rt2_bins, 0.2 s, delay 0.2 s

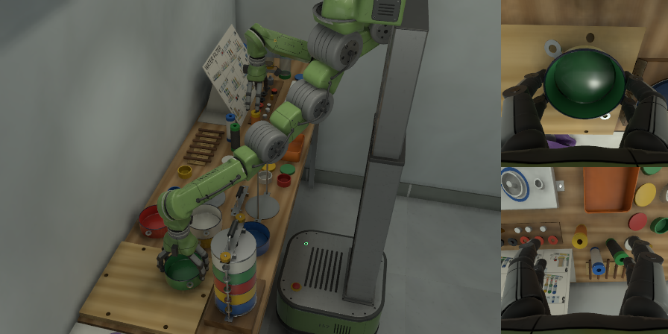R 383 -142 189, 0 0 -100, 0 100 0, 126, tips 18 -74 147, 18 74 147, -18 74 147, -18 -74 147. L 417 612 58, 0 0 -100, -100 1 0, 105, tips 19 61 147, 18 -60 147, -18 -60 147, -18 61 147. Base. Camera -18 1495 1224, 20 -75 -63, -97 -25 -1

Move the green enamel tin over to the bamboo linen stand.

0 128 128 128 128 128 128 0 128 128 128 128 128 128 128 128 128 128 128 128 128 128 128 128 128 128 73 128 128 128 128 128 128 128 128 128 128 128 128 128 128 128
